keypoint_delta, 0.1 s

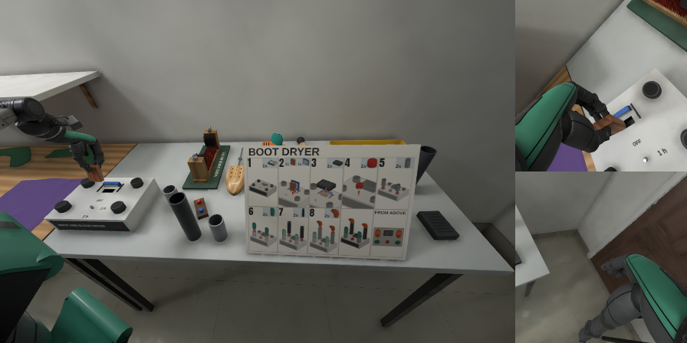R 529 180 72, -1 100 -1, 88 1 47, 96, tips 15 -12 123, 21 106 124, 4 106 125, -13 107 122, -28 104 102. L -548 363 493, -11 97 -20, -6 -20 -98, 10, tips 14 -33 123, 23 -58 125, 6 -59 125, -10 -43 56, -22 -42 51. Base. Head 27 33. Camera 539, -4 64 76, 100 6 0

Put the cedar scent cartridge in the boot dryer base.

R500500500 L499536500500502510498498490t502481493i498510496m499509496r500500500l501501500 B500500500
